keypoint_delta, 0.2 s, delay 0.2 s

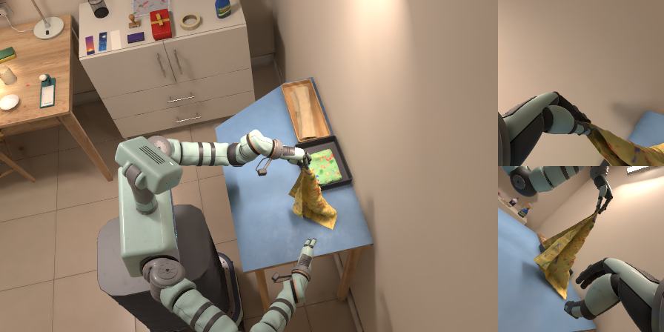R 77 1522 582, 20 81 56, 37 -59 72, 33, tips 13 17 104, 18 62 105, 4 63 105. L 73 1297 785, 41 91 -1, -91 41 2, 0, tips 11 -34 106, 18 -44 106, 3 -41 106. Base. Camera 1616, -7 85 52, 100 9 0

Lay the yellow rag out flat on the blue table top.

R527494500448494511453506504t500501500i500499500m500499500 L501492500t503484495i499512496m500505497 B500500500
